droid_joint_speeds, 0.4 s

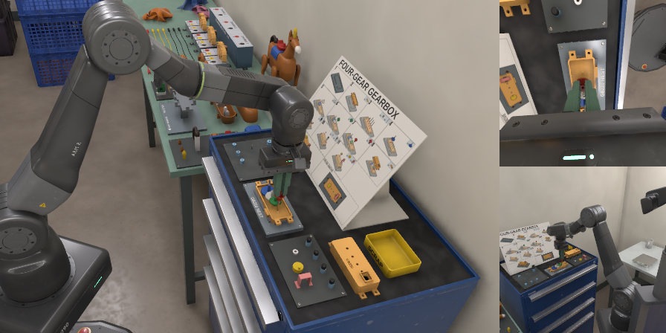R joints -40 41 68 0 71 95, 539 319 89, 0 0 -100, -82 -57 0, 7. Torso joints 499. Base. Camera 658 -455 771, -20 76 -62, 95 29 6

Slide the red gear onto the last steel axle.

[0.01, 0.02, 0.03, 0.00, -0.05, -0.01, 1.00, 0.000, 0.000, 0.000, 0.000]
